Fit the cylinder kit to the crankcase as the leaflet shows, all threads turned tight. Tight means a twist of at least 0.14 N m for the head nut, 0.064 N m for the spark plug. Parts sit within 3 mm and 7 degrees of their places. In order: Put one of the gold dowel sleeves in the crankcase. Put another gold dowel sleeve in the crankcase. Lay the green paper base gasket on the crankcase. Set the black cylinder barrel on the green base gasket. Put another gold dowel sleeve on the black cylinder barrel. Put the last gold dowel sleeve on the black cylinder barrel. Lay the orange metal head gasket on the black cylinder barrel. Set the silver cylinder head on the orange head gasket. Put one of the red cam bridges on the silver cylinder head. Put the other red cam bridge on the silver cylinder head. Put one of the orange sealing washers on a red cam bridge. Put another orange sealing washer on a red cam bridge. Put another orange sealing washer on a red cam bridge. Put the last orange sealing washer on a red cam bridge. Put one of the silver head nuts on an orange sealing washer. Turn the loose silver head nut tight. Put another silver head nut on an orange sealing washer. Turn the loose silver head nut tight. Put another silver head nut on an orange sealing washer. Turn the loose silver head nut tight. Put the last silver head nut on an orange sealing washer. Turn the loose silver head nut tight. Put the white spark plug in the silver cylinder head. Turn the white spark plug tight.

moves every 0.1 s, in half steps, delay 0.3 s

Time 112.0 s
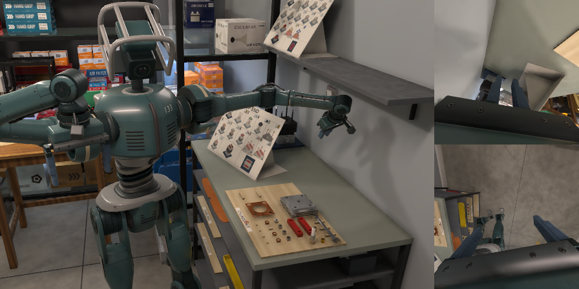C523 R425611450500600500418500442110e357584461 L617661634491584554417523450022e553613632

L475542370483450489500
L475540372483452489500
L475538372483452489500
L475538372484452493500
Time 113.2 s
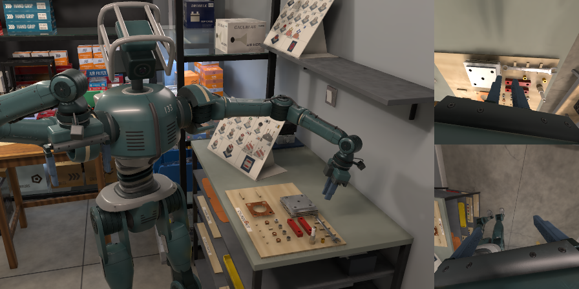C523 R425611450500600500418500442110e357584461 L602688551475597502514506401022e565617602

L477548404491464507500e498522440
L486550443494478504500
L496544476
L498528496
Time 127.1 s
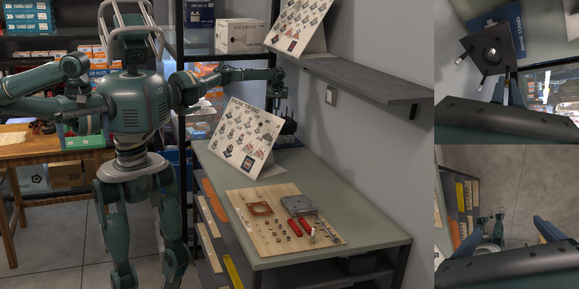C523 R411611502500600500418500442110e343584513 L583665754507594533403500523011e509612711

L500518500
L500536500
L500540500
L500532500
L500524500
L500518500
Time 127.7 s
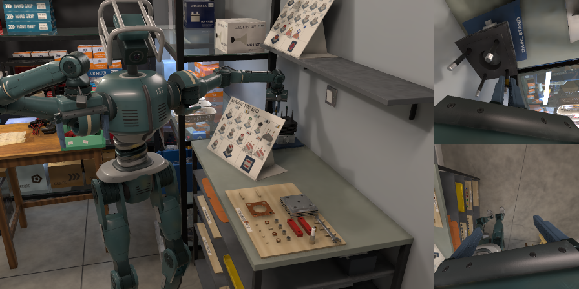C523 R411611502500600500418500442110e343584513 L583671754508594533403500523011e509614711

L500516500
L500516500
hold
hold
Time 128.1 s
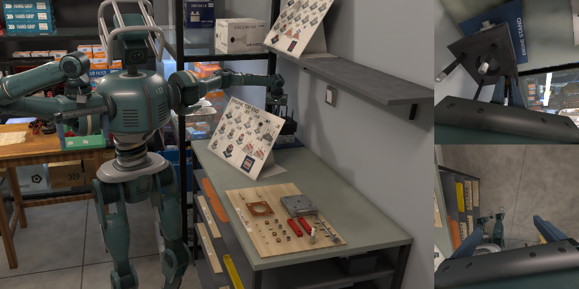C523 R411611502500600500418500442110e343584513 L583676754508594533403500523011e509616710

hold
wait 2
L500500500500500500509
hold
hold
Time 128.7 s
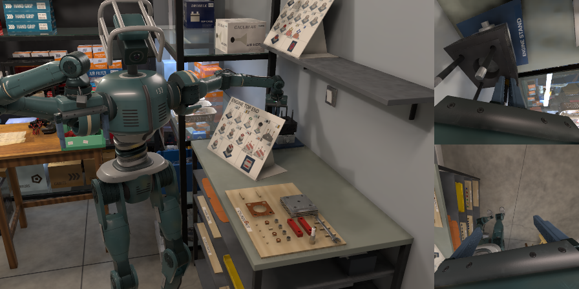C523 R411611502500600500418500442110e343584513 L583677754507594533403500523011e510616710

hold
L500488500
L500466500
L500442500
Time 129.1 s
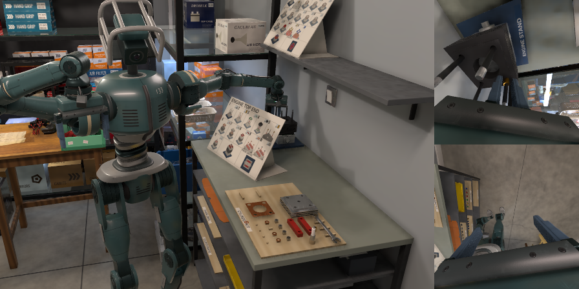C523 R411611502500600500418500442110e343584513 L583677754507594533403500523020e510616710

L498426500
L499424492506498494503
L500432478517494487500
L503448456523490482500
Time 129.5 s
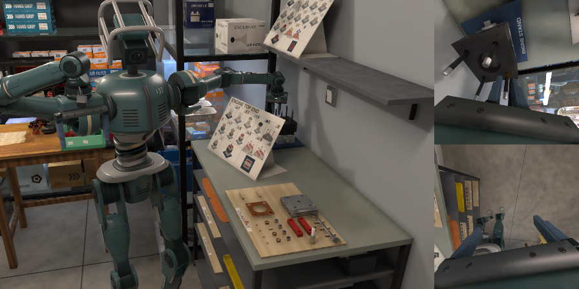C523 R411611502500600500418500442110e343584513 L583667754508594533403500523020e509612711

L509470432519486481500
L513492429509486487500
L512506441496488496500
L509510463492492501500
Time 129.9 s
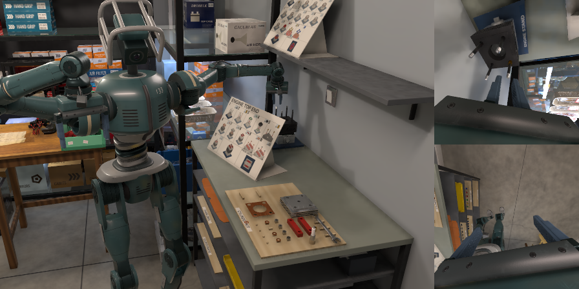C523 R411611502500600500418500442110e343584513 L584654747515588545402507519023e501606714

L503506484
hold
hold
hold
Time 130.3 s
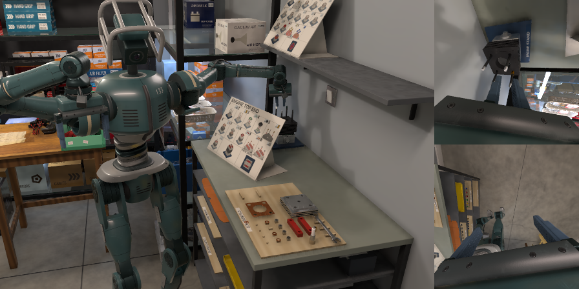C523 R411611502500600500418500442110e343584513 L586655736515588546401511511023e503606713

B503499500
B513495500
B528490500
B541485499
B550482499
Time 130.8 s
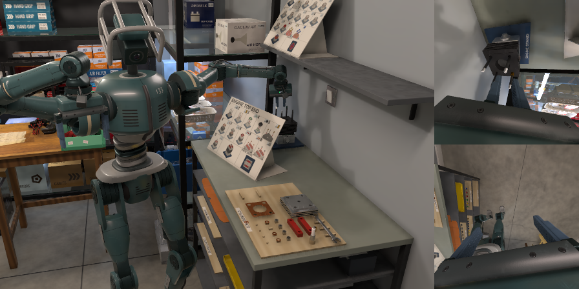C523 R411611501500600500418500442110e343584511 L586655736515588545401511511023e504606711

B554481499
B554481500
B549483500
L500500500 B539486500
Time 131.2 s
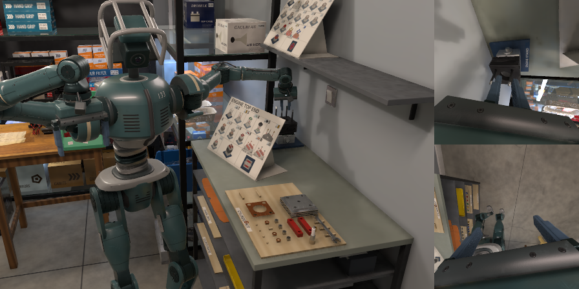C523 R416611482500600500418500443110e349584491 L592655716515588545401511511023e510606690

B526490499
B512496499
hold
hold
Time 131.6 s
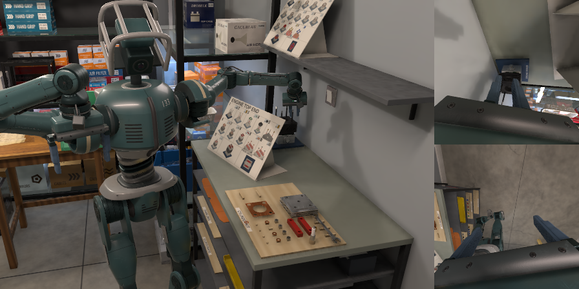C523 R422612461500600501418500443110e354584473 L598655696515588546401511511023e515606672

hold
hold
hold
hold
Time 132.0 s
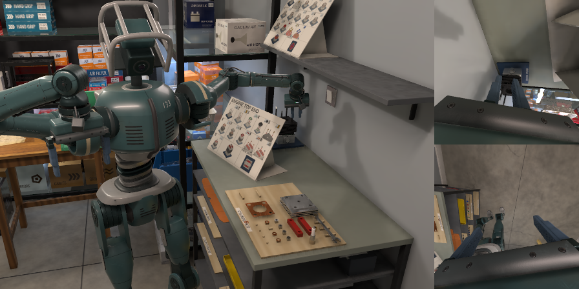C523 R422611461500600500418500443110e354584473 L598655695515588545401511511023e516606672

hold
L502506476496492500500
L506514446494482500500
L508522412490472499500
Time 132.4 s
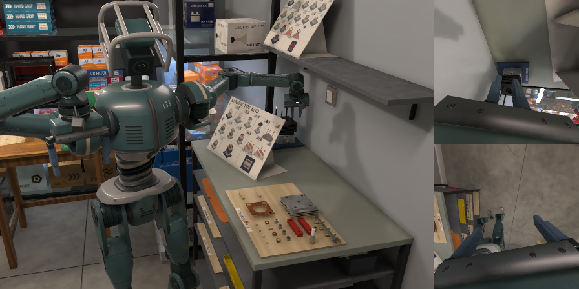C523 R422611461500600500418500443110e354584473 L598655695515588545401511511023e516606672

L508526392486464497500
L505528378486458497500
L501528374486454497500
L499530372484452497500e548520469
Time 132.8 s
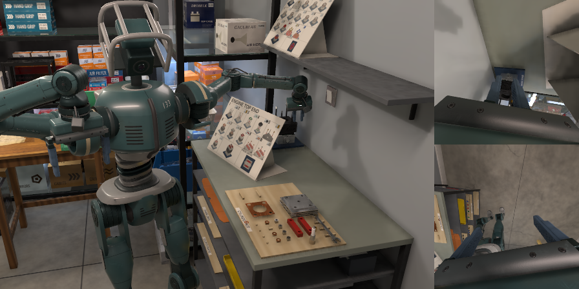C523 R422611461500600500418500443110e354584473 L599658684510590543401512499023e520607670

L495530371484452497500e549522467
L493528371486452497500
L493530373488452497500
L491532373488452499500
